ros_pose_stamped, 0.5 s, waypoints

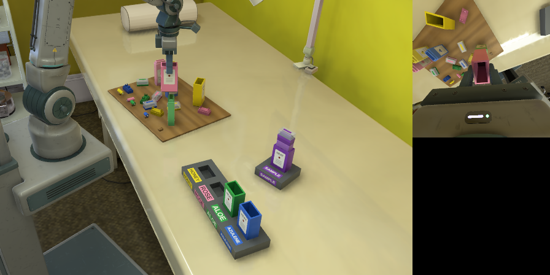R 474 -49 235, 0 0 -100, -65 -76 0, 34. Base. Camera -377 -1025 886, 59 55 -59, 70 -71 4
pose: {position: {x: 0.4739, y: -0.0491, z: 0.2349}, orientation: {x: -0.939, y: 0.345, z: -0.001, w: 0.001}}
gripper: {position: 0.0337}
base: {forward: 0.0000, left: 0.0000, turn_left: 0.000}

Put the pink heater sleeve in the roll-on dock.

pose: {position: {x: 0.4033, y: -0.2343, z: 0.2053}, orientation: {x: -0.792, y: 0.611, z: 0.000, w: -0.002}}
gripper: {position: 0.0306}
